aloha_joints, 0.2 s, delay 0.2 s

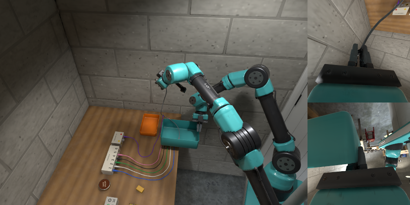R joints 8 30 106 20 59 -125, 509 -270 941, -17 62 -77, -96 -28 -1, 3. L joints -41 47 47 -20 55 32, 734 -165 1334, 58 -40 -71, 27 91 -30, 10. Camera 374 652 2021, 32 -66 -68, -91 -42 -2
[-0.716, 0.820, 0.820, -0.347, 0.952, 0.551, 0.10, 0.140, 0.516, 1.857, 0.349, 1.024, -2.182, 0.03]

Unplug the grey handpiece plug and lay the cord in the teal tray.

[-0.712, 0.719, 1.042, -0.358, 1.056, 0.786, 0.00, 0.141, 0.515, 1.857, 0.353, 1.022, -2.189, 0.01]
